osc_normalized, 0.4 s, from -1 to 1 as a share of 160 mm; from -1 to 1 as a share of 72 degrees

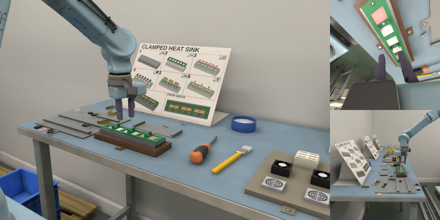R 434 -111 87, 0 -2 -100, 95 -30 1, 27. Base. Camera -156 -639 335, 81 52 -28, 54 -84 2

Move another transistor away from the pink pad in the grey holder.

[-0.118, 0.632, -0.004, 0.011, -0.001, -0.370, 0.24, 0.000, 0.000, 0.000]
